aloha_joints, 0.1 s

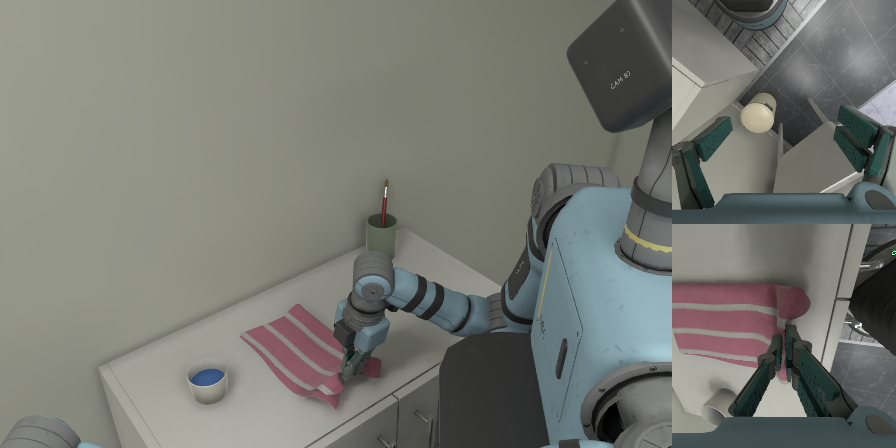R joints 3 16 118 10 -111 -43, 342 -298 55, 17 -13 -98, -72 67 -21, 3. L joints 65 0 45 0 -110 0, 552 212 191, 0 0 -100, 0 100 0, 120. Torso joints 394. Camera 246 520 871, 12 -84 -53, -99 -13 -2
[1.142, 0.000, 0.778, 0.000, -1.921, 0.000, 1.00, 0.057, 0.283, 2.063, 0.167, -1.940, -0.742, 0.03, 0.394]

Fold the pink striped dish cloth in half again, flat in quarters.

[1.144, -0.002, 0.771, -0.001, -1.917, 0.001, 1.00, 0.066, 0.290, 2.150, 0.080, -1.932, -0.765, 0.04, 0.394]
